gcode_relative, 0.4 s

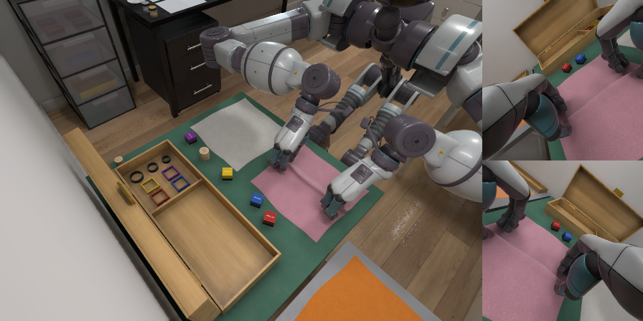R 672 53 21, 1 -2 -100, 100 5 1, 23, tips 21 31 154, 29 73 155, 6 76 155. L 680 244 21, 1 1 -100, -99 13 -1, 29, tips 22 -28 154, 29 -77 155, 6 -77 154. Base. Camera 1132 333 675, -43 -45 -78, -74 68 2

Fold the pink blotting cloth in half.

T1 G91 G1 X0.0 Y0.0 Z0.0 A0.0 B0.0 C0.0 S5.6
T1 M100 (thumb) -0.1 4.7 0.4
T1 M100 (index) 0.0 -7.0 0.2
T1 M100 (middle) 0.0 -8.2 0.2
T2 G91 G1 X0.0 Y0.0 Z0.0 A0.0 B0.0 C0.0 S11.5
T2 M100 (thumb) 0.0 -5.5 -0.4
T2 M100 (index) 1.0 6.0 0.1
T2 M100 (middle) 0.0 6.7 0.1
